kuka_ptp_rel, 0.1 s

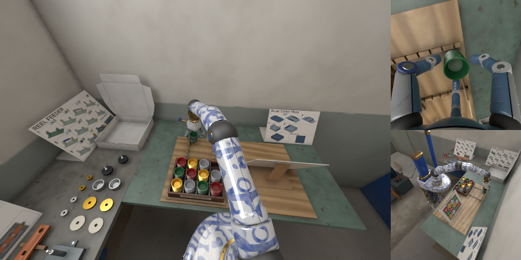R joints -17 58 6 54 -6 58 66, 682 222 906, 16 5 -99, 72 -69 8, 65, tips 0 -40 146, 35 20 147, -35 20 146. Torso joints 537. Base. Camera 23 158 1567, 73 6 -68, 8 -100 0

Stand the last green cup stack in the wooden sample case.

PTP_REL {A1 -0.03, A2 0.30, A3 -0.02, A4 -0.26, A5 0.00, A6 -0.03, A7 -0.01}
GRIP(57.0)
SET_thumb({thumb_x 0.0, thumb_y 4.8, thumb_z 0.0})
SET_index({index_x -4.1, index_y -2.0, index_z 0.0})
SET_middle({middle_x 3.6, middle_y -2.1, middle_z 0.0})
